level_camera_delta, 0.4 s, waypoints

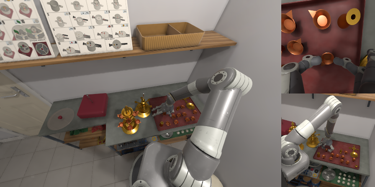R 241 876 455, -5 100 0, -100 -5 -1, 32, tips 0 -30 157, 30 119 161, 0 25 159, -30 121 160. Base. Head 18 50. Camera 907, 0 77 64, 100 0 0

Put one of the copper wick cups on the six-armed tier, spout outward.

R493431495499516500485t500505499i500489507m500494498r500491507 B500500500
